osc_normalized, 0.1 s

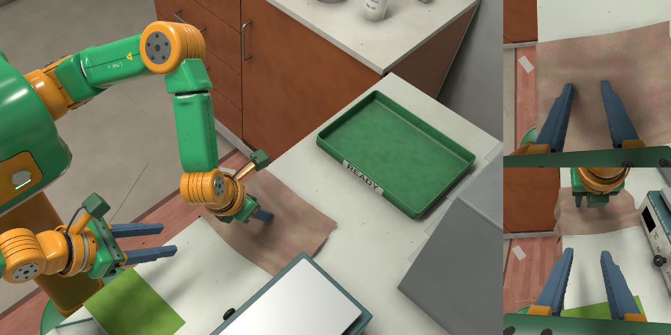R 335 148 97, 13 77 -63, 99 -17 0, 36. L 364 340 16, 0 52 -85, 100 0 0, 36. Camera 698 4 802, -43 40 -81, 68 73 1

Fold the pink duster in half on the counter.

[-0.003, 0.005, 0.002, 0.000, 0.000, 0.001, 0.09, -0.003, 0.003, 0.002, 0.000, 0.000, 0.001, 0.10]
